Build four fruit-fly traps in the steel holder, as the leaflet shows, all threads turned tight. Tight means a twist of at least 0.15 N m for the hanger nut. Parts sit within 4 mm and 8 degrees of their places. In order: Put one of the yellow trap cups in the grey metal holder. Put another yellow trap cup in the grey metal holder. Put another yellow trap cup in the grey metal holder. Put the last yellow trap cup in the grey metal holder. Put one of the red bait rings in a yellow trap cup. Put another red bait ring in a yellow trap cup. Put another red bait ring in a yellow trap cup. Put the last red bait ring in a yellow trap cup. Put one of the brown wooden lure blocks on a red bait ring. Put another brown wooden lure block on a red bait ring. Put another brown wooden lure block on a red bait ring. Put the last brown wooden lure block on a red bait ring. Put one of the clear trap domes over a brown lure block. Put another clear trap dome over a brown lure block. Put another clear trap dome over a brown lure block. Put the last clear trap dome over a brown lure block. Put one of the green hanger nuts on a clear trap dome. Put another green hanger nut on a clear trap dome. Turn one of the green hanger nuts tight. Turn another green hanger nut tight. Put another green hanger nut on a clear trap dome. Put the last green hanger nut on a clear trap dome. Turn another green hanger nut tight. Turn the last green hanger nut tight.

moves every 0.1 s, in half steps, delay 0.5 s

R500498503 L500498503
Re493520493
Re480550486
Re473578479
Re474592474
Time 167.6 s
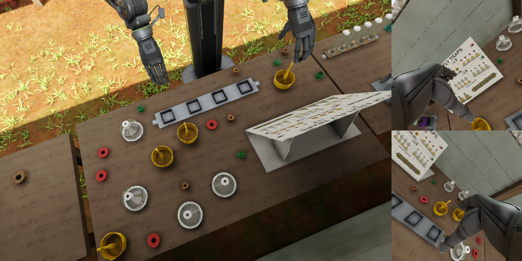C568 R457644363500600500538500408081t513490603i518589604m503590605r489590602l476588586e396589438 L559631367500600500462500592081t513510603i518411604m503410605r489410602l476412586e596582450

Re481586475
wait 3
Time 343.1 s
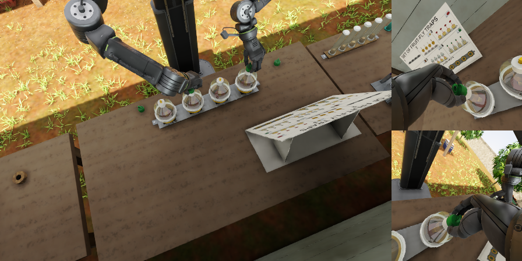C568 R479673362499600500556500583023t513520605i520556606m505556605r491533555l482533550e409605378 L537673384500600500447500585023t512479605i520444606m505444606r491466556l482468550e579600450

R500498503500610497500t504524491r500500498 L500498503500610503500t502476491i498512496m499510496r500500498e492436490
R500498503499590494500r500500498l500500498e518406498 L503498500498590503500r500500498l500500498e486444478
R501498506501572496500r500500498e520434499 L505498496496572502500i499513496r500500498l500500498e492480487
R500498507502564497500e496490502 L503498495496564502500r500500498
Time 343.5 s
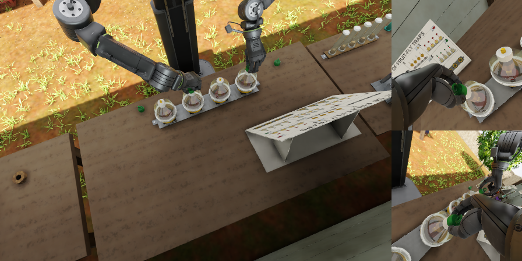C568 R479673361498600499591502541019t512523604i521555605m505555604r491533553l482533548e398601379 L537673385501600502499498600020t513477604i520445605m505445604r492466553l483467548e583595457

R503498507501570498500r500501498l500501498e489510502 L500498497497568500500e510572514
R500500503500594500500 L496498502500592500500r500499498l500499498
R501498498498618499500 L498498503500618503500
R502498494497636498500e508598499 L498498503500634503500
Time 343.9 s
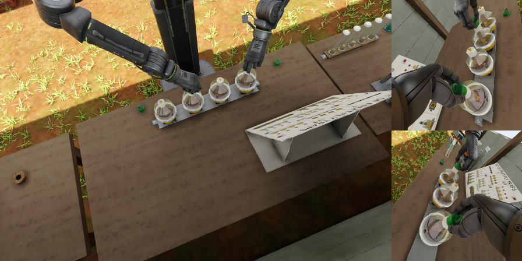C568 R479673361498600499599502490019t513523604i520555605m505555605r491533551l482533546e398586379 L537673385501600502550498587019t512477604i520445605m504445604r492466551l482467546e582586456

R500498493495632497500r500501499l500501499e541580494 L496498502501632506500
R498498496495606497500e552548492 L496496502499604504500r500499499l500499499
R497498500496572499500 L498496503500570503500e462506446
R498498503497540500500e533504494 L498496503500538500500
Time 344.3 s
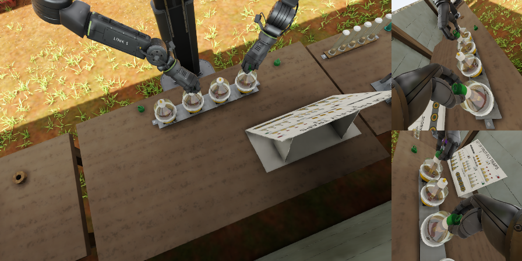C568 R479673363498600501586503448019t512523604i520555605m505555605r492534549l482534544e395592380 L538673384503600501582497557019t512476604i521445605m504446604r492466549l482466544e583599456

Ri498486495m499489495r500501499 Lt502481494i497511497m501507498r500499499
L498498503t502485495i497510497m501506498
hold
hold
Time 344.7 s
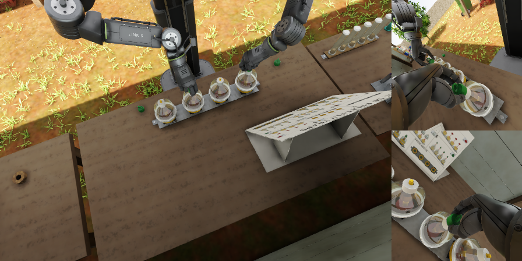C568 R480673361500600500529500404019t513523604i520556605m505555605r492535548l481535543e401602379 L537673384500600500599500488018t512476604i521444605m504446604r492465548l482465542e576604446

R499498502500496500500t503521492i498488496m500490496r500501500 L499498504497496500500t501486496i499509497
R499496502500490500500t501510497i499494498m500496498 L501496506497490500500t500493499i500504499m500503499
R499496502500472500500t500499500i500501500m500501500r500499500 L499496504497472500500t501500500i500499500m500499500
R499496502500450500500r500499500 L498498503500450500500t500501500
